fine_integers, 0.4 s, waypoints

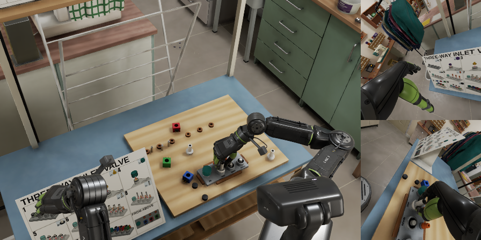R 310 -373 71, 5 3 -100, 72 69 6, 3, tips 14 35 123, 16 61 125, 7 44 65, -10 42 58, -22 41 52. L 564 165 371, 0 0 -100, -100 0 0, 96, tips 15 12 123, 21 -106 124, 4 -106 125, -13 -107 122, -28 -104 102. Base. Camera 112 527 1287, 26 -63 -73, -91 -42 3
31007,-37291,7104,12152,28569,720,320,1375,3464,12287,1551,6134,12533,676,4435,6478,-981,4250,5763,-2161,4143,5233,56384,16525,37140,22228,-22190,11,9600,1502,1196,12309,2111,-10563,12425,400,-10617,12530,-1256,-10691,12154,-2814,-10436,10223,0,0,0

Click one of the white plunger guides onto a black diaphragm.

30899,-37257,6482,12142,28737,661,0,1561,4194,12146,1686,5159,12235,676,4481,6449,-981,4294,5625,-2134,4165,5129,56548,16396,37116,22228,-22189,-5,9600,1501,1195,12310,2112,-10563,12425,400,-10617,12531,-1257,-10692,12153,-2815,-10435,10223,2,0,-1
